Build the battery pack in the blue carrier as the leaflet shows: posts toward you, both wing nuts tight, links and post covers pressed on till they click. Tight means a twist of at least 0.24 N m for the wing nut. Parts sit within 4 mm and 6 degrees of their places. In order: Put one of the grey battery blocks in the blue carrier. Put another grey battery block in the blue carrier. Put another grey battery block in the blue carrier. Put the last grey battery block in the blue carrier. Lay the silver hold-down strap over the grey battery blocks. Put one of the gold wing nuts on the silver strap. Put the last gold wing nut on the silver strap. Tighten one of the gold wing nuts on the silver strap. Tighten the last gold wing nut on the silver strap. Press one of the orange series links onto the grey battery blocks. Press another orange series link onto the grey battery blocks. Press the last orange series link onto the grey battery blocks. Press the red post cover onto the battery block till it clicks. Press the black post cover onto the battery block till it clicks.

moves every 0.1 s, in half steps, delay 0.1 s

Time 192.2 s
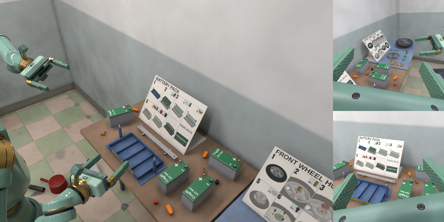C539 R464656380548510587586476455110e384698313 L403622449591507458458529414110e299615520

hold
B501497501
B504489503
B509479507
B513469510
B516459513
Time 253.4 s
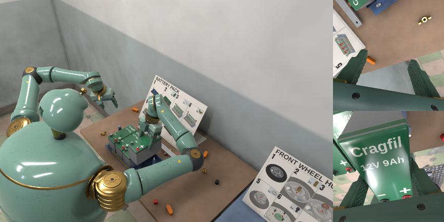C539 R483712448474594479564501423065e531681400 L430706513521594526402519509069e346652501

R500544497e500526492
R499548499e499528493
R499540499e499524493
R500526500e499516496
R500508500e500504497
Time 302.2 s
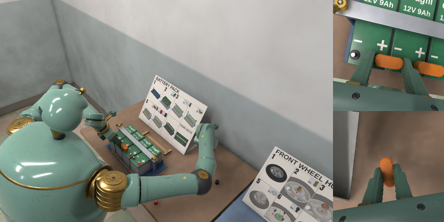C539 R565743469520592533587499452018e537689381 L444729472534590529566500425045e373672505

L500504500500500500509
hold
L500500500
R494494500500498500500 L500494500
R477476494500490500500 L499466499
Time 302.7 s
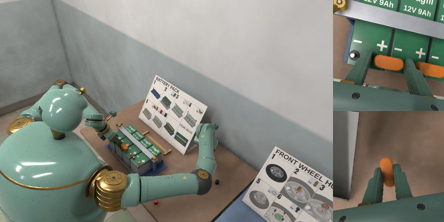C539 R565743469520592533588499452018e537689381 L444729472534590529566500425054e373673505

R455456488500478500500 L497442503500500500506
R431448480500470500500 L485450525501500501500
R414452477501468501500 L471472553501498504500
R404458475499468501500 L457480577498496507500
R400462474499468501500 L452478588498496507500
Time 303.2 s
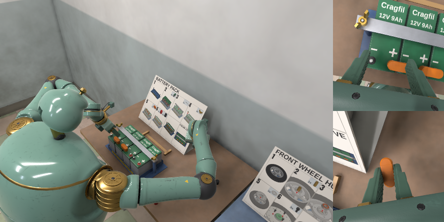C539 R548732466512592538596498472018e539685374 L440719480531590530566502425060e366667506

R399466473499468501500 L449478591500494508500
R399466473499468501500 L450478592501494507500
R399468473499468501500 L450478592501496507500
R399468473499468501500 L449478594500496508500
R399468473499470501500 L449476594500494508500
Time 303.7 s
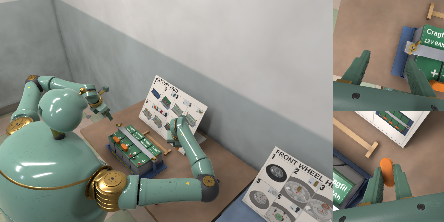C539 R521723459501592539600498501018e540681370 L426713505524592530569505428060e343665504

R399468473500470503500 L450476592501494507500
R399466473500468503500 L451478591501494507500
R399468473500468500500 L452480588501496507500
R397470474500466500500 L459482576501496507500
R397474474499466501500 L468484559
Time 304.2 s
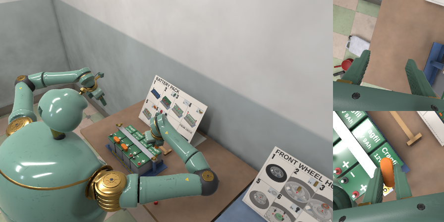C539 R494715453490592538596498530018e540678374 L413708530517594531572510431060e333664500

R400484474499464501500 L481490532503498503500
R407494476499464501500
R423516477499464501500 L500498500
R444536482501468501500
R469550491501478501500
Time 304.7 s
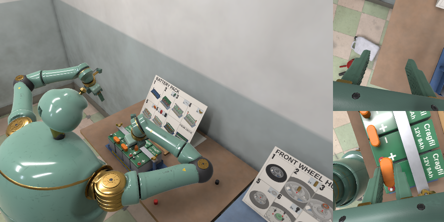C539 R470715447479592532581498559018e537677386 L409706536515594532572512432060e332663500

R489552497499488501500
R499532499
hold
hold
R500500500
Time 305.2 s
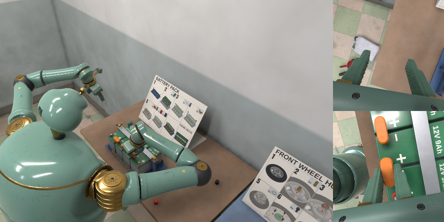C539 R468724446476592530576499565018e537683386 L410706536515594532572512432060e332663500

hold
R500508500
R497516500
R499520499
R499520499
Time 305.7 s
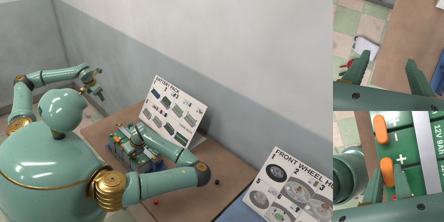C539 R467726447476592530576499565018e536684386 L410706536515594532572512432060e332663500

R500520500
R500520500
hold
R500512497
hold
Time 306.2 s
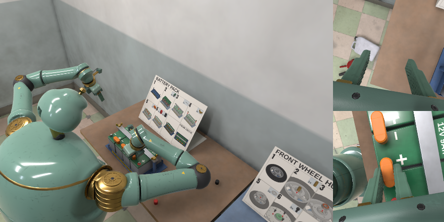C539 R468729447476592530576498565018e536686386 L410706536515594532572512432060e332663500

hold
R500506497
R500500497
R500498497
hold
hold
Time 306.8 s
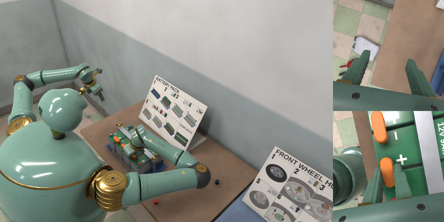C539 R468729447476592530576499565018e536686386 L410706536515594532572512432060e332663500

hold
R500502497
R500504497500500500515
R500504497500500500509
hold
R500500500
R500494500
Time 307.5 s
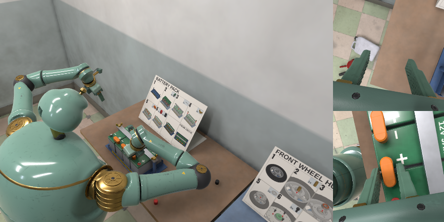C539 R468730447476592530576499565027e536687385 L410706536515594532572512432060e332663500

R500468500
R499438499500500500513
R500426497499492499500
R503426494499482496500
R507428490497472494500
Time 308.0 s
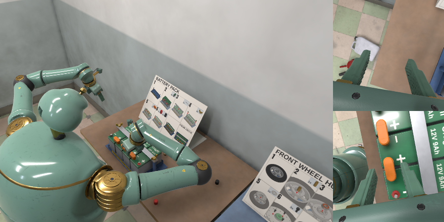C539 R468719447476592530575498567040e537680387 L410706536515594532572512432060e332663500

R516432485496468493500
R527452474497466494500
R537478464499466496500
R550514454497468497500
R558542447496468496500
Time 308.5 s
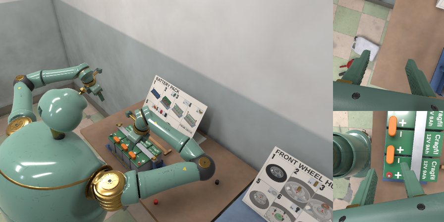C539 R473704441473594520552496585040e538670382 L410706536515594532572512432060e332663500

R556558440497470497500
R551560437497472497500
R545560432497472497500
R541560430499470499500
R535560424499470499500
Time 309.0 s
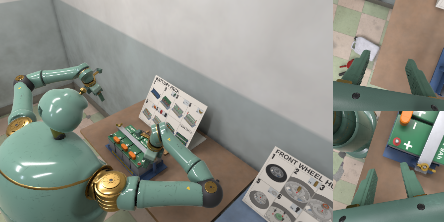C539 R488719425472595510527497596040e541676359 L410706536515594532572512432060e332663500

R531560423499472499500
R527560424497474500500
R523560431499474501500
R517556445499480501500
R512548463499488499500
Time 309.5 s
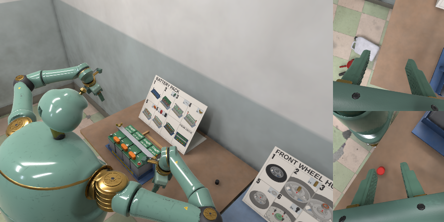C539 R496738403470595501499498600040e536678334 L410706536515594532572512432060e332663500

R507530482499494499500
hold
hold
hold
hold
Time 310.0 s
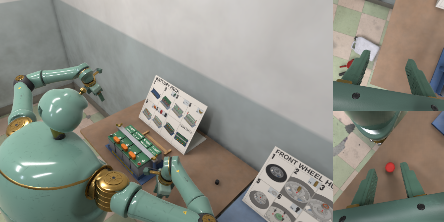C539 R498743399470596499495499600040e535679332 L410706536515594532572512432060e332663500

R497526500
R497554500
R500556500
R500542500
R500524500
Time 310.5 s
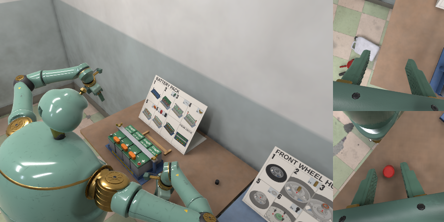C539 R498753399471596499494500600040e536681334 L410706536515594532572512432060e332663500

R499508499
hold
R499498499500500500460
hold
hold
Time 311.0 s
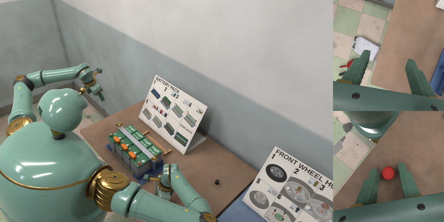C539 R498755399471596499494500600019e536682335 L410706536515594532572512432060e332663500

hold
R500496500
R500480500
R500460500
R499452499
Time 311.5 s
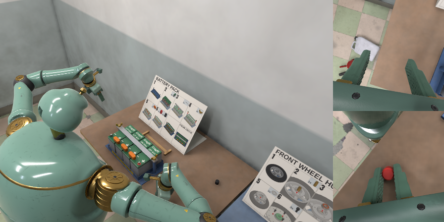C539 R498752399471596499494500600018e536682335 L410706536515594532572512432060e332663500

R499454499
R499472499
hold
R500500500500500500500
hold
R499496501500502500500
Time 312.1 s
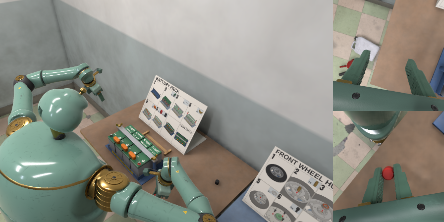C539 R497745399471596499494499600018e535679333 L410706536515594532572512432060e332663500

R494484520500512500500
R489470541500522500500
R486462555500528500500
R483458560501534499500
R479456562501536499500e516496551
